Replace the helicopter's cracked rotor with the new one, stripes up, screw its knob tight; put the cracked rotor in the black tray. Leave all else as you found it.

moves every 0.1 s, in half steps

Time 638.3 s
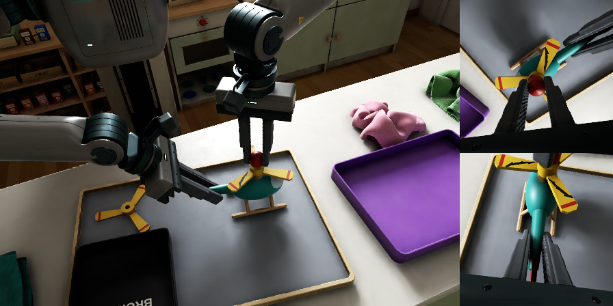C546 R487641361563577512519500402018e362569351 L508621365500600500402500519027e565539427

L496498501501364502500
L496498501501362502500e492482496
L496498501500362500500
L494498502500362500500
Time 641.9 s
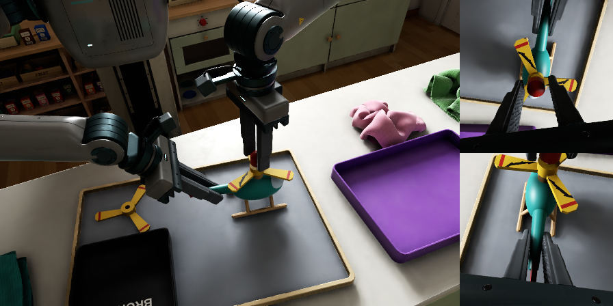C546 R487641361563577512519500402018e362569351 L508621365500600500462499593040e565541427

L498498501500638500500
L499498503498636501500e501512497
L499498503498636501500
L498498501500636500500
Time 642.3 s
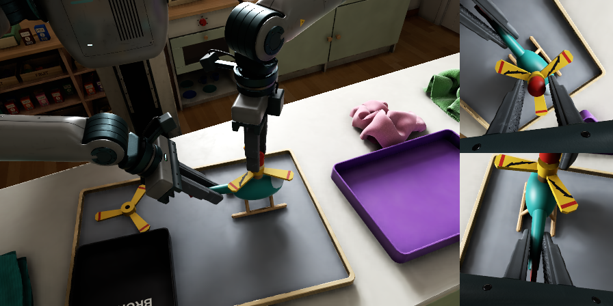C546 R487641361563577512519500402018e362569351 L508621365500600500543500590040e566544427

L498498501500634500500e497512493
L498498501499600498500
L497496503498556501500
L497496503
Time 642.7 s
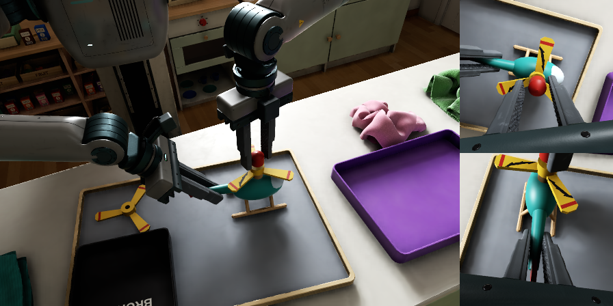C546 R487641361563577512519500402018e362569351 L508621365500600500584500554040e566545426

L498498501500504500461
L498498501
hold
hold
L496498501500496500500
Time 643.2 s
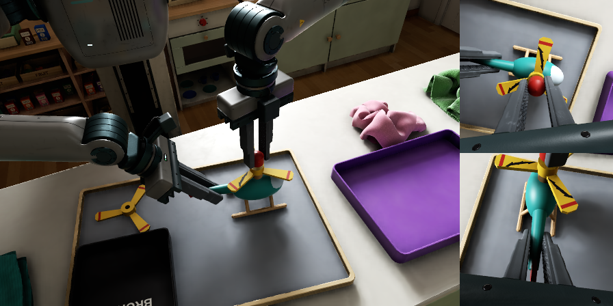C546 R487641361563577512519500402018e362569351 L508621365500600500584500554026e566545426

L496498501500462500500
L496498501500418500500
L496498501500382500500e494490496
L498498501500366500500
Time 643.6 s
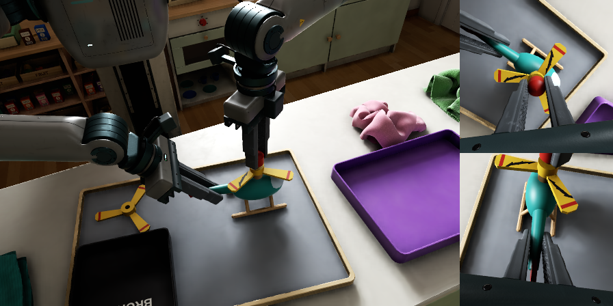C546 R487641361563577512519500402018e362569351 L508620365500600500549500587026e566545427

L498498501500362500500
L496498501500362500500e494488496
L496498501500362500500
L496498501500362500500e491484493
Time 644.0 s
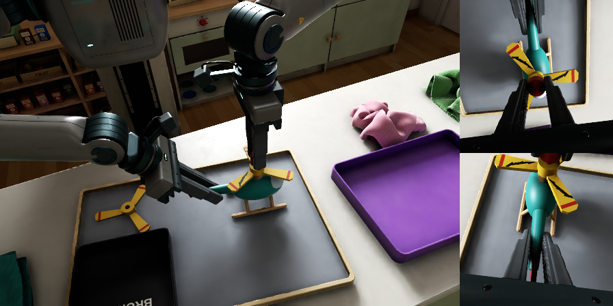C546 R487641361563577512519500402018e362569351 L508620365500600500467500594026e566542427

L496498501500362500500
L497498503501364502500e495486498
L497498503501364502500
L496498501501364502500
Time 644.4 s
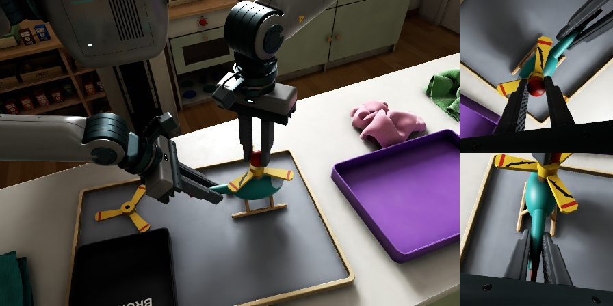C546 R487641361563577512519500402018e362569351 L508620365500600500408500539026e565539427

L496498501501362502500e492486495
L496498501501362502500
L494498502500362500500
L494498502500362500500e492484496
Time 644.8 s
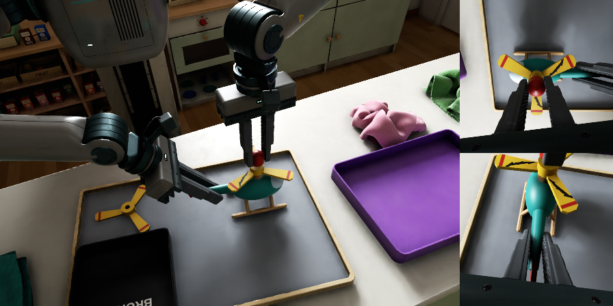C546 R487641361563577512519500402018e362569351 L508620365501600500409501458026e564537427

L494498502501362502500
L494498502499362503500
L494496502499364503500e493482498
L494496502498364501500
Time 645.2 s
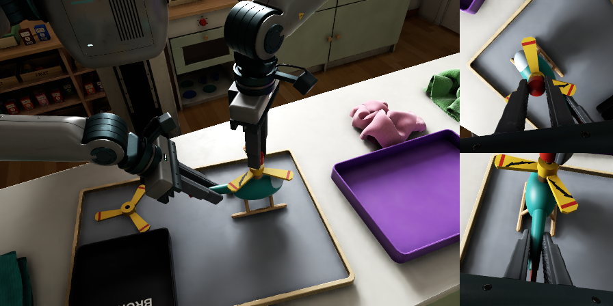C546 R487641361563577512519500402018e362569351 L508620365500600500471500404026e563534427

L494494502498364501500
L496494501500366500500e490480497
L496494501500400500500
L496494501500444500500
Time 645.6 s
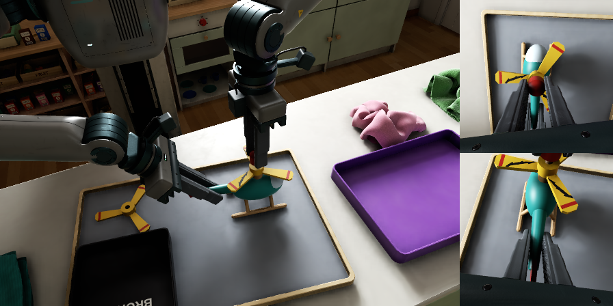C546 R487641361563577512519500402018e362569351 L508620365500600501541500409026e562530427

L496496501
hold
hold
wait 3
L501500502
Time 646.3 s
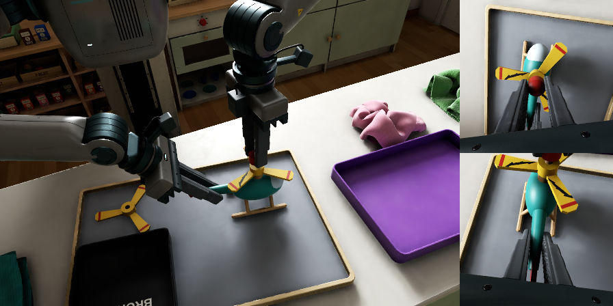C546 R487641361563577512519500402018e362569351 L508619365500600500545500411026e562529427

hold
hold
hold
R498498501500500500528 L498486501
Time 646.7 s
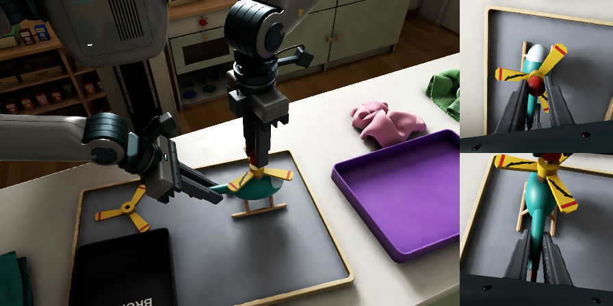C546 R487641361563577512519500402024e362569351 L508620365500600500545500411026e562529427

L505476502
L533474509
R497494503500500500508 L570480516
R492474501499500503500 L603486523e546516566
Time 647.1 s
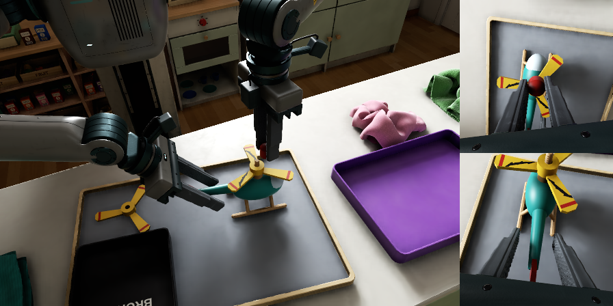C546 R487641361563577512519500402054e362569351 L516616366500600500545500410026e565529431

R487448500498500507500 L623490526e550522575
R480416497496500512500 L630490528e546522577
R480398499497500520500 L632488527e543526574
R505402502494500534500 L630488528e536526568
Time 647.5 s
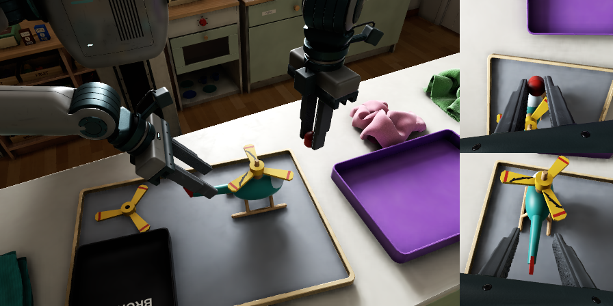C546 R484627360556582510518500402054e362558351 L539614371499600500545500410026e573533446

R536420510492500548500 L630490528e530524563
R566448516490500557500 L630490528e526524557
R580464519488500560500 L627490525e521522550
R584474520488500560500 L605490523e515520535
